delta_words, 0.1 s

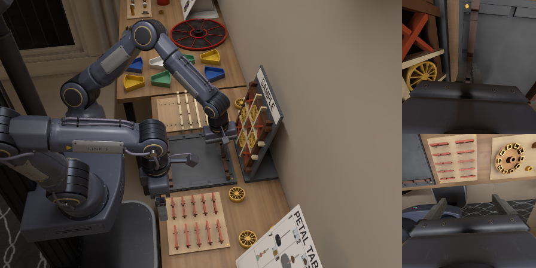R -128 834 584, 0 100 0, 13 0 -99, 110. L 45 1037 924, 9 100 1, -99 9 -13, 11. Base. Camera 1073, -2 72 70, 100 3 0

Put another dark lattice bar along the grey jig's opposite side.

R right 0 tipaway 0 L down 3 close 11 B500500500
